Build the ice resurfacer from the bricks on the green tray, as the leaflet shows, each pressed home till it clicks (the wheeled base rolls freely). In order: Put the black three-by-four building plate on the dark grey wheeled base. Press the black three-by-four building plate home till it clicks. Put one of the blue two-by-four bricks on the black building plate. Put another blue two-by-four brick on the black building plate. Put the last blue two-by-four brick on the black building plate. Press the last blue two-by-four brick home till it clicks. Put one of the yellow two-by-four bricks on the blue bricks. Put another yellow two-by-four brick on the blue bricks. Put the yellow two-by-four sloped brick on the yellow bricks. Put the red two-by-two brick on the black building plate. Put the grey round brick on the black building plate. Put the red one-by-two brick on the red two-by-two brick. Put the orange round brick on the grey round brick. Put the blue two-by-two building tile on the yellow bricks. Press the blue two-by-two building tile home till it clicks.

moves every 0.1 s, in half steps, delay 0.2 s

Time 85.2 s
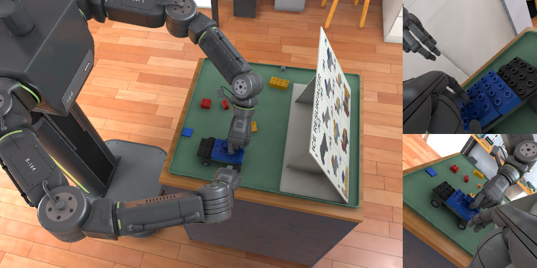C558 R490708338500600500527499596076t512495604i520584605m505583605r491534555l482532550e414653306 L500723380495600500525501597017t513481591i514441591m505462553r491464547l481464543e464661457

hold
L497504502
L497504502
hold
L497502502
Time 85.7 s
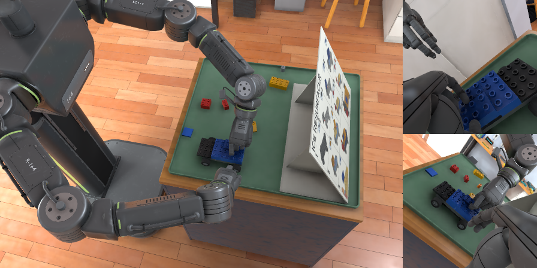C558 R490708338500600500527499596076t512495604i520584605m505583605r491534555l482532550e414653306 L500724379491600502524501597017t513481591i514441591m505462553r491464547l481464543e463662454

hold
hold
hold
hold
hold
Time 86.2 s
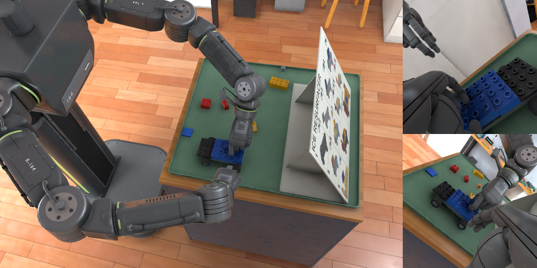C558 R490708338500600500527499596076t512495604i520584605m505583605r491534555l482532550e414653306 L500724379491600502524501597017t513481591i514441591m505462553r491464547l481464543e463663454

Lt500497499i501505499
Lt500499500i500502500
Lt500501500i500499500
Lt500502500i500498500
Lt500502500i500497500
Lt500502500
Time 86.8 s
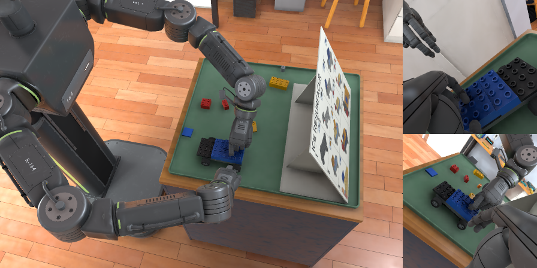C558 R490708338500600500527499596076t512495604i520584605m505583605r491534555l482532550e414653306 L500724379491600502524501597018t513482591i514441591m505462553r491464547l481464543e463663454

Li499497501
hold
Lt500501500i499497501
L498494501
L498488501497500500500
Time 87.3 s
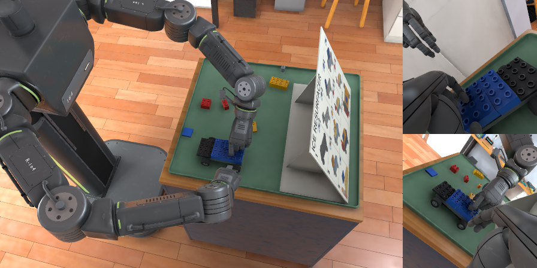C558 R490708338500600500527499596076t512495604i520584605m505583605r491534555l482532550e414653306 L500724380491600502524501597021t513484591i514439591m505462553r491464547l481464543e463663454

L498480504488500497500i500498500
L499472506478502495500i500500499m500501504r500502502l500500502
L502468509469502494500i500501500m500500505r500502505l501502504
L503470510468502492500i500501500m500500505l501502505
L502478509475502494500m500500505l500501503
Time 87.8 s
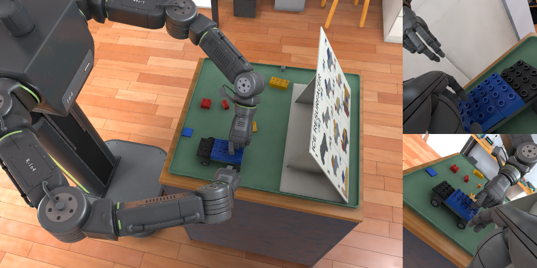C558 R490708338500600501527499596076t512495604i520584605m505583605r491534555l482532550e413653306 L500721379493599493525509596022t513485591i514437591m505463556r491466549l482465545e464663459

Lr500500502
L498494504m500501503l500500501
Lr500500502l500500501
hold
Lr500500502l500500501
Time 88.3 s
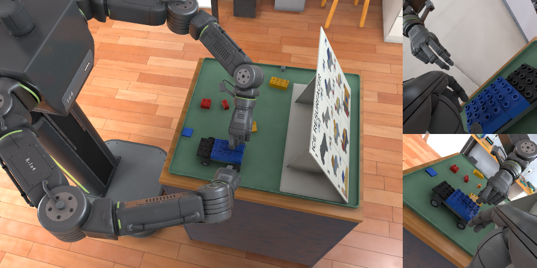C558 R490708338500600500527499596076t512495604i520584605m505583605r491534555l482532550e414653306 L501718380495598482526519595022t513485591i514437591m505464562r491466554l481466548e464665464

Lt500499500
Lt511494502i500494502m500500505r500500502l501500501
Lt531478501i501476507m499491526r500500513l501501504
Lt541462491i504456500m498455542r498479540l498495525
Lt531450478i506456491m499419524r494436539l490466537
Lt506449471i507469484m500419495r494418514l482437520
Lt492464477i506486489r496437489l487438497
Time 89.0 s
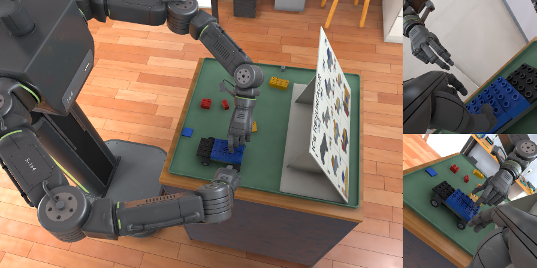C558 R490708338500600500527499596076t512495604i520584605m505583605r491534555l482532550e414653306 L501718380495598482526519595025t551458589i515402597m504439602r490459586l483465566e464665464

Li503496496m500491493l494468489
Lt493497500i498509508m500504503r500492493l499491493
Lt497511508i493533522m499535516r501515509l500503502
Lt492523512i492559522m500572501r504559511l506532511
Lt483533507i496566511m501577471r506580483l513560496
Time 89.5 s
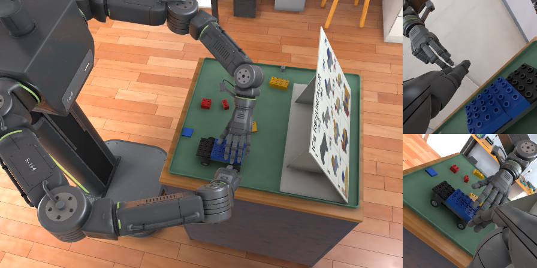C558 R490708338500600500527499596076t512495604i520584605m505583605r491534555l482532550e414653306 L501718380495598482526519595019t549415564i520387589m504380594r485383586l465402576e464665464

Lt473537497i499543501m502548458r505561461l514557472
Lt479527495i501519497m501515470r503524461l504532467
Lt488515496i500504499l504507478
Lt495506498i500502500m500500497r500500493l503500492
Lt497503498i500504499l501500496
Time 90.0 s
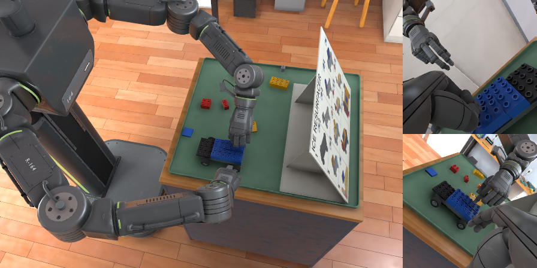C558 R490708338500600500527499596076t512495604i520584605m505583605r491534555l482532550e414653306 L501718380495598482526519595000t522459570i514456606m505463564r492466560l480468556e464665464

L496502501l501500498
L496508501
L496512501
L496514501
L496512501
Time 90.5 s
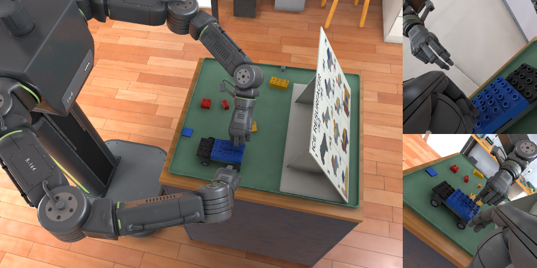C558 R490708338500600500527499596076t512495604i520584605m505583605r491534555l482532550e414653306 L501719380495598482526519595000t517463567i514460605m505463563r492466556l481468550e464665464

L496512501
L497512502
L497514502
L497516502e498504491
L498520501
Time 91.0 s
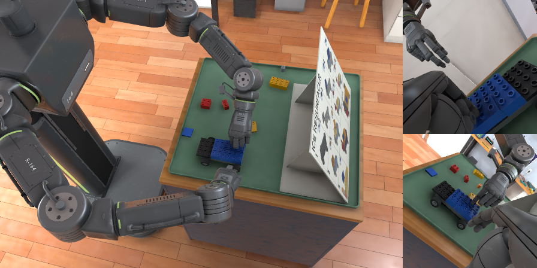C558 R490708338500600500527499596076t512495604i520584605m505583605r491534555l482532550e414653306 L500721380495598482526519595000t517463567i514460605m505463563r492466556l481468550e464667464

L500524503
L500526503i500499500
L498528504
L498526504
hold
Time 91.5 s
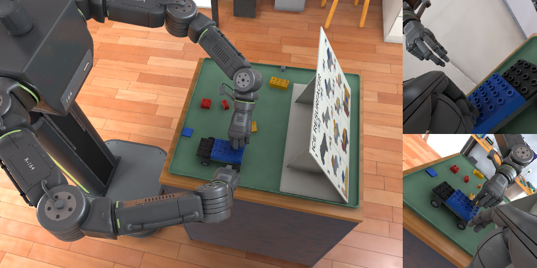C558 R490708338501600500527499596076t512495604i520584605m505583605r491534555l482532550e414653307 L500722380495598481526520595000t517463567i515461604m505463563r492466556l481468550e463667463

Li499495502
hold
hold
Li499497501
L500526503i499497501
